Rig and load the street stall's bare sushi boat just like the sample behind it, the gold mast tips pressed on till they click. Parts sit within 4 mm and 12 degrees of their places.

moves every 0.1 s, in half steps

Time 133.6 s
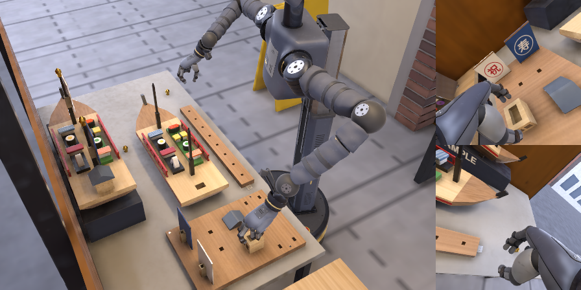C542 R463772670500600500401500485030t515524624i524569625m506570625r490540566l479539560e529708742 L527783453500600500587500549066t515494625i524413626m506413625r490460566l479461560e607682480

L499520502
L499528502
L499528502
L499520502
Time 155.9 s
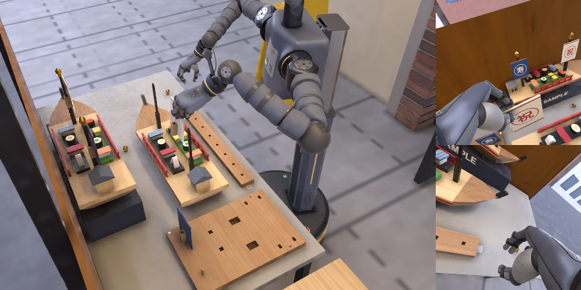C542 R463772670500600500401500485030t515524624i524569625m506570625r490540566l479539560e529708742 L469700514469591527585514551000t515460624i523446625m505446625r490457556l478459551e568693471

L466492603502500507500
L466498603502500504500
L465498604502500504500
L465500604502500504500e397490534
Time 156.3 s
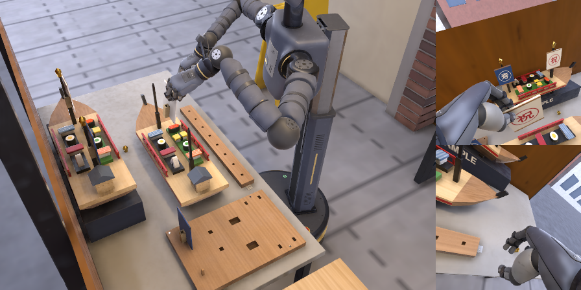C542 R463772670500600500401500485030t515524624i524569625m506570625r490540566l479539560e529708742 L461699537465589529584516551000t515460624i523446625m505446625r490457556l478459551e547693475

L466500603501500506500e400484544
L466498603501500506500
L466498603502500507500
L463500603t501480492
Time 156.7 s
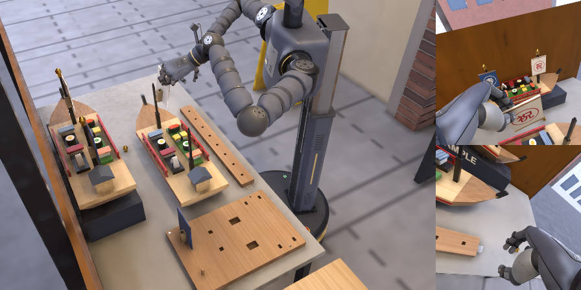C542 R463772670500600500401500485030t515524624i524569625m506570625r490540566l479539560e529708742 L453699560462588529584519551000t515460624i523446625m505446625r490457556l478459551e525690486

L465500604502500504500
L466498603501500506500e421486578
L468500597501500506500e434486575
L471502586502500504500e446490569
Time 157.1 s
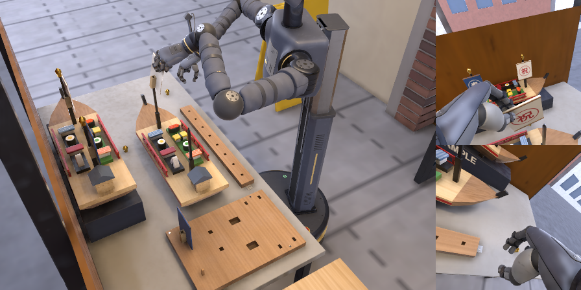C542 R463772670500600500401500485030t515524624i524569625m506570625r490540566l479539560e529708742 L446699582459586530583522552000t514460624i523446625m505446625r490457556l478459551e507687503

L478510564502500504500
L488516539
L495510516
L500502503502500501500
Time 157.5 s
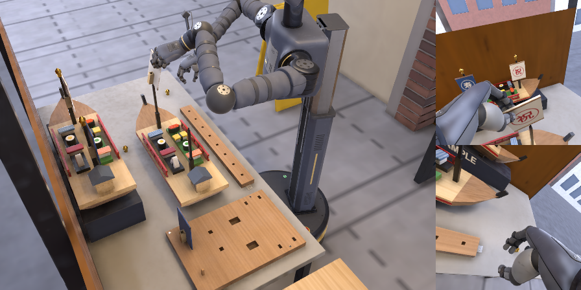C542 R463773670500600500401500485030t515524624i524569625m506570625r490540566l479539560e529708742 L443701589458586530583522552000t514460624i523446625m505446625r490457556l478459551e501688512

L501500498
hold
L502500501
L509502505499500504500
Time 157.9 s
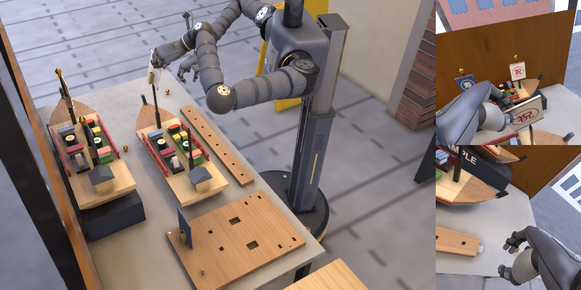C542 R463772670500600500401500485030t515524624i524569625m506570625r490540566l479539560e529708742 L443701589457585530582523552000t514460624i523446625m505446625r490457556l478459551e502688512

L518506509499500507500
L521508512499500507500
L520506510499500507500
L512506507501500506500
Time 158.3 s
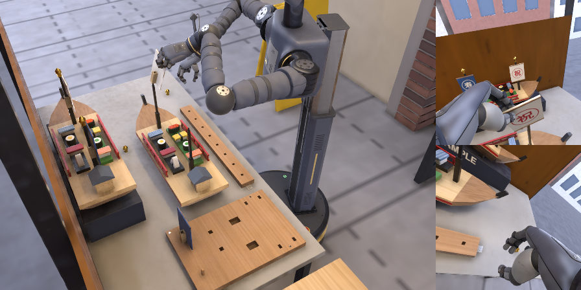C542 R463772670500600500401500485030t515524624i524569625m506570625r490540566l479539560e529708742 L447703591453583530581527552000t514460624i523446625m505446625r490457556l478459551e501689512

L503506502
L500508500
L501512498
L504512498
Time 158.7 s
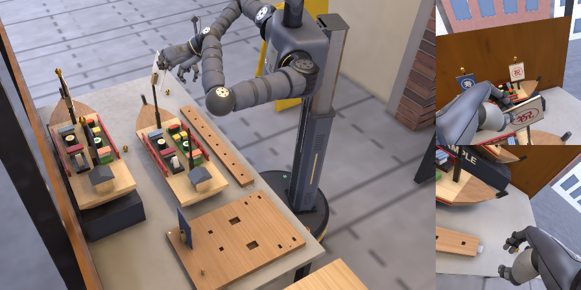C542 R463772670500600500401500485030t515524624i524569625m506570625r490540566l479539560e529708742 L447705592452582530581528552000t514460624i523446625m505446625r490457556l478459551e501690512

L505508496
L504508498
L497510500498500499500
L481500505494502485500e494482511
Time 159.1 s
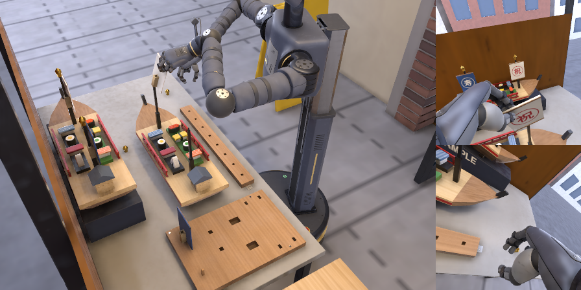C542 R463772670500600500401500485030t515524624i524569625m506570625r490540566l479539560e529708742 L448707591452583530581528552000t514460624i523446625m505446625r490457556l478459551e501692512

L465488509491504473500
L461482511491504470500
L463486512492502471500
L470490509492502474500
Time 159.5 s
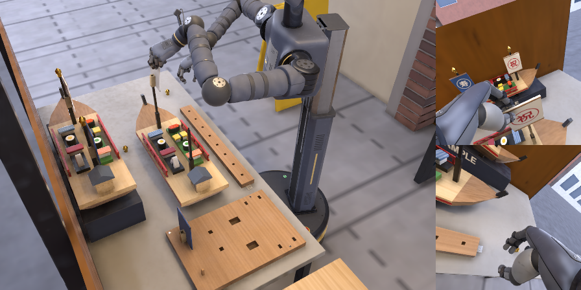C542 R463772670500600500401500485030t515524624i524569625m506570625r490540566l479539560e529708742 L441705593472593525586513548000t514460624i523446625m505446625r490457556l478459551e498685519

L479496507493500479500
L490504503496500489500
L498510499
hold
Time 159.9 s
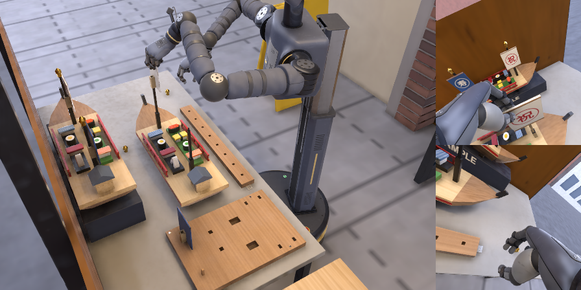C542 R463772670500600500401500485030t515524624i524569625m506570625r490540566l479539560e529708742 L438706594482596522588506548000t514460624i523446625m505446625r490457556l478459551e496684523

hold
hold
hold
L500522500
L500546500500498500500
